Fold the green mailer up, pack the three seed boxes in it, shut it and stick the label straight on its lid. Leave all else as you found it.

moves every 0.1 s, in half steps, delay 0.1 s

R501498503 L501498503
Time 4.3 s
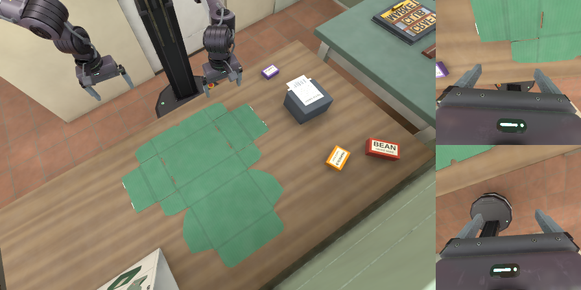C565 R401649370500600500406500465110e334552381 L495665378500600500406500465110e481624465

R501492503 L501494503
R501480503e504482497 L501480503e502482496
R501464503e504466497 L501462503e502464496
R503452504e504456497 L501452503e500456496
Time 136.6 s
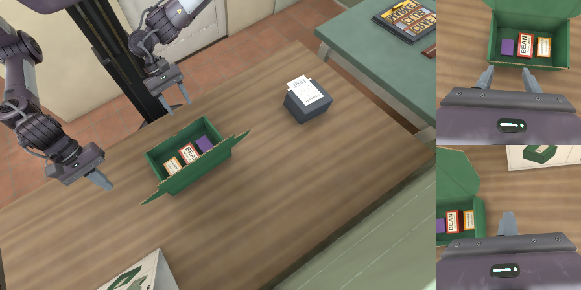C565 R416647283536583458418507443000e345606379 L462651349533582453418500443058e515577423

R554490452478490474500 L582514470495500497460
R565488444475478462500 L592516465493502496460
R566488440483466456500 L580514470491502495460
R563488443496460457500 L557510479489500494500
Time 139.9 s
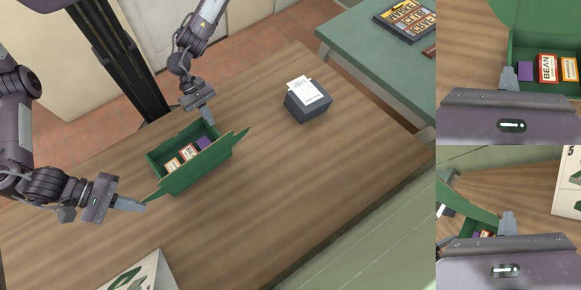C565 R444642272580558485455541420000e356607350 L485664342538576446419500442000e518572422

R497488560
R504488568
R518490567
R533494561
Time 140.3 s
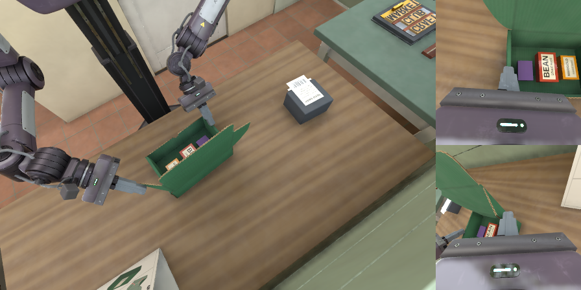C565 R444640284580558485455541420000e354609362 L485664342538575446419500442000e518572422

R545500547
R551502532
R553504515
R551508503
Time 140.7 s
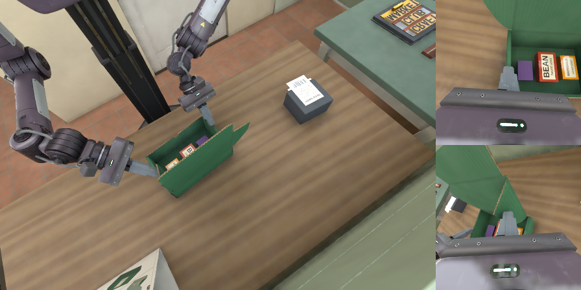C565 R454640293580558485456541420000e358609366 L485664342538575446419500442000e518572421

R536508497
R517504498
R493496510
R471488525
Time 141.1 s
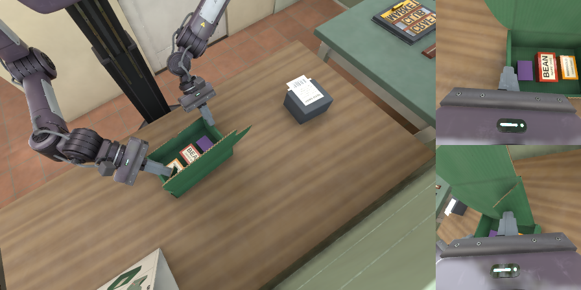C565 R460641293580558485456541420000e360609365 L485664342538576446419499442000e518572422

R449482531
R439482533499500502500 L499510506504504502500
R449500527495508509500 L515480510498512508500
R463520523490518518500 L539448512490518515500e538436568
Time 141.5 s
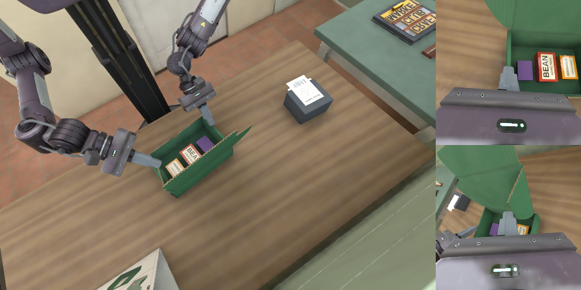C565 R449638299579559484454539420000e351608374 L485664342536576446417499444000e520570425

R467530528490522522500 L570430509483520518500e538416589
R462534532490522522500 L588436509483522518500e525418596
R460540528490522522500 L596444495482522517500e513430580
R461548522490522522500 L594450474482522517500
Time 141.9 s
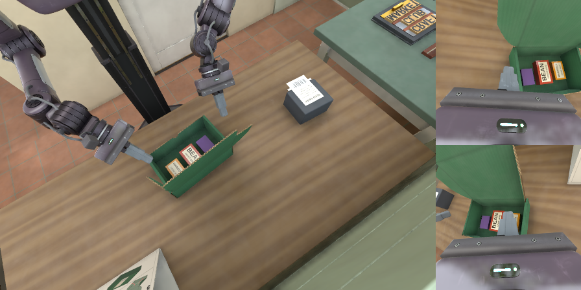C565 R441645305565569468437525427000e344604389 L501651344517572433411482458000e526553444

R469556511490522522500 L580464441484522516500
R479560505490522522500 L563478418484522516500
R487552500490522522500 L548488412483522518500
R489536499490522522500 L535492423484522516500e503516440
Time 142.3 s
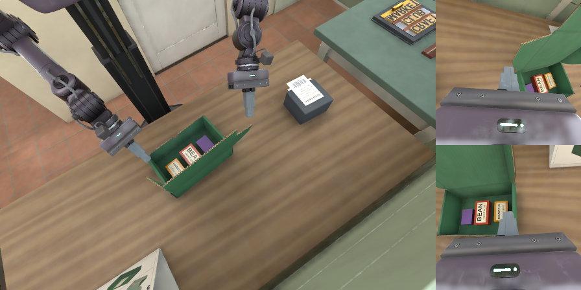C565 R436657307547575454423509436000e343603390 L518644330496563423409466477000e526551440

R492516502493514512500 L517494457490514510500
R494504503497506505500
hold
hold
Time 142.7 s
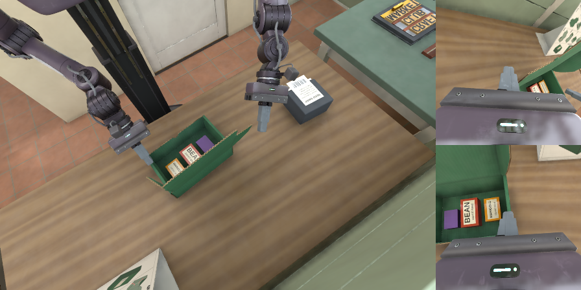C565 R436661307536577447418499443000e345604389 L523643322485558420410459487000e527552435

hold
hold
R499500497 L497500496
R498500495 L496500495
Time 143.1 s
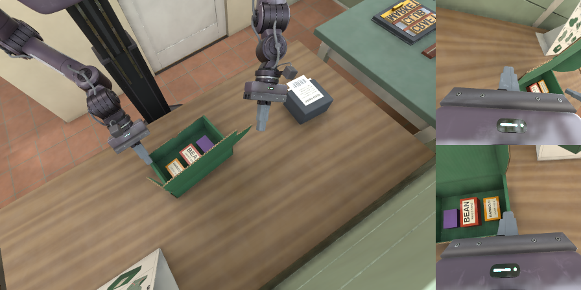C565 R435661307536577447418500443000e345604389 L522643322486558420410459486000e527553435

L496500498
hold
hold
R506506489501492498500 L493498505498496499500
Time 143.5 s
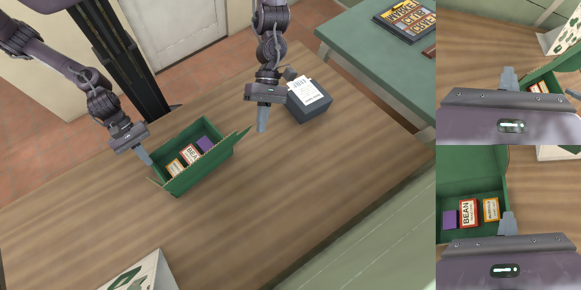C565 R435661307536577447418500443000e345604389 L522644322486558420410459487000e527553435

R512514482501486498500 L489498508500492500500
R505522487 L487496507500492500500
R496526500 L485494503500492500500
R494516506 L473496499
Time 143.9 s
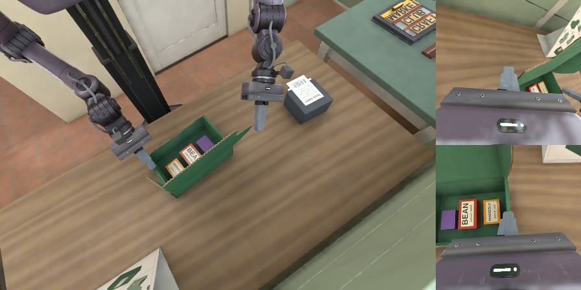C565 R437664304540576450422500438000e346605387 L520643323490558419411459482000e526553437

R494518506 L463494493
L457492504
L448490517
L440490522
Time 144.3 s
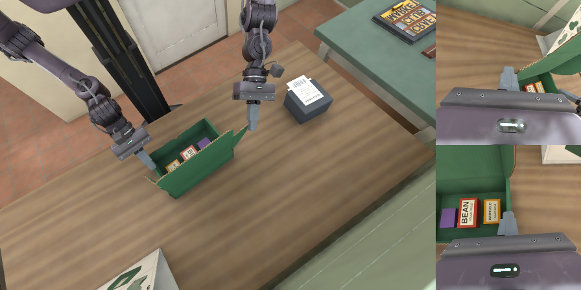C565 R437664304541575448421500438000e346605387 L514642324492558419411459480000e526553439

R496516507504498502500 L433490518500502500500e500496509
L428492502e499504493
L428494486e498514478
L437500473e498516465
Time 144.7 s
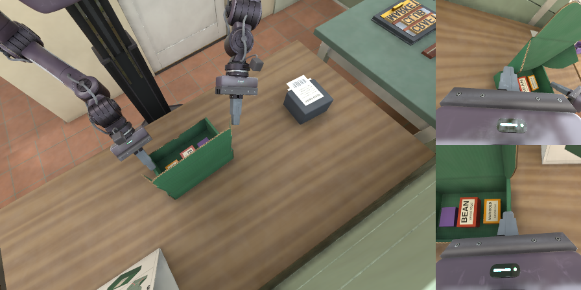C565 R437664304541575448422500438000e346605386 L500640326491558419411460480000e526554438

L453502461
L468504453
L480508453
L490508465
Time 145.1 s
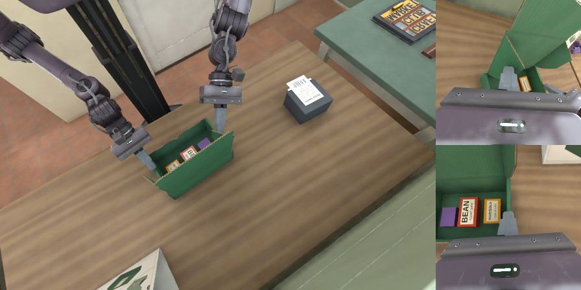C565 R437664304541575448422500438000e346605386 L492641317491558419411459481000e525558429

L493504483
L490496510
L491490534
L516490550
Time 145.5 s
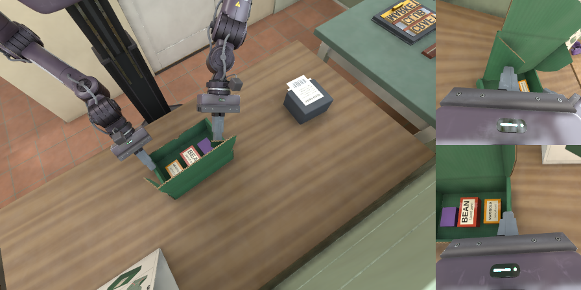C565 R437664304541575449422500438000e346605387 L490641316491558419411459481000e525558430

R496514507 L542492552e507474549
R497496505 L542496536504500502500
R496478500 L529496513508500507500
R487462477509494496500 L521496503508500507500
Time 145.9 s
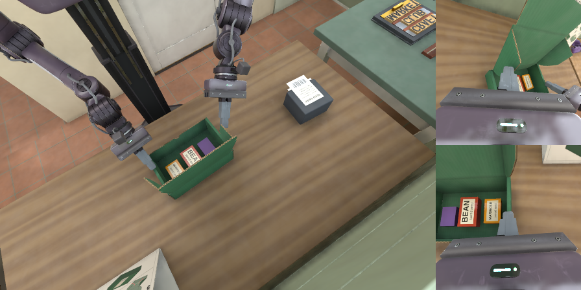C565 R437663304540576449422500438000e345605387 L498640325490559420411458480000e526553438

R475458462515488490500 L520496504507500504500
R469460456518486487500 L518494505507500504500
R486456451518484487500 L519492499506500506500
R512450445519482485500 L522494494506500506500
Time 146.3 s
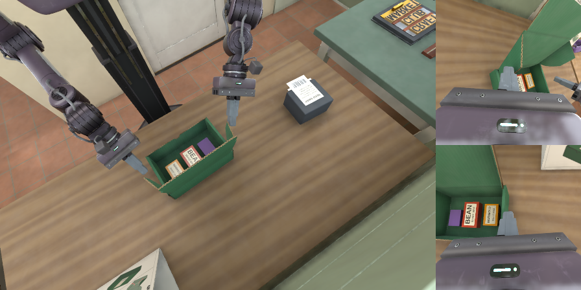C565 R433655296549578462427513432000e351606386 L502639326488563423413456478000e527551439

R529448443519482485500 L522494489508500507500
R542448443522480485500e608510385 L518492483509500505500
R550446441522480485500e566498345 L511490479509500505500
R556450446523478483500e527484333 L505488478508500507500
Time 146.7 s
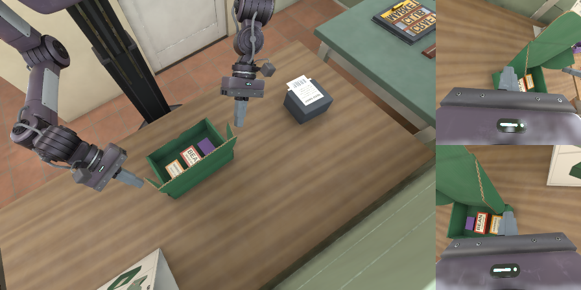C565 R441643283562576481439531427000e373609363 L507638323485567427415453475000e527549436

R566460463526476482500e506470342 L501490482510500507500
R553474481522482485500e501468385 L501492489507500504500
R523490495511492492500e500480445 L501496498504500502500
L501498503
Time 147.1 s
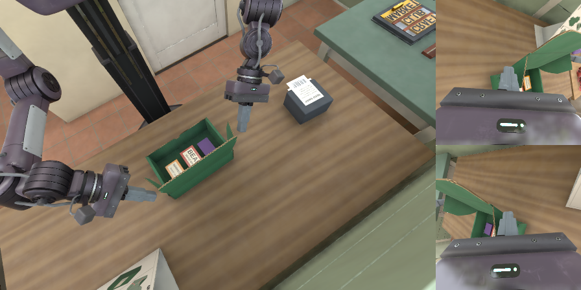C565 R453636275571570502454549426000e374604340 L508637319482570431417451472000e528548432

R499498506
R498498504
hold
hold
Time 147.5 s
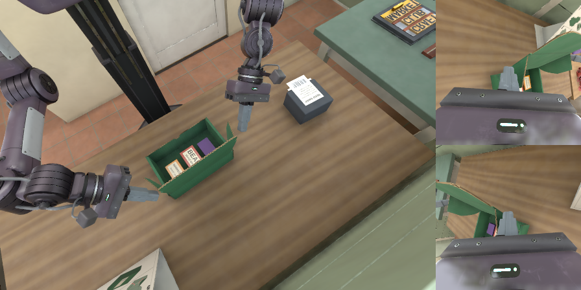C565 R454636276572570502454549426000e374604340 L509636319482570431418451472000e528548432

R497500501
L496498503
hold
hold
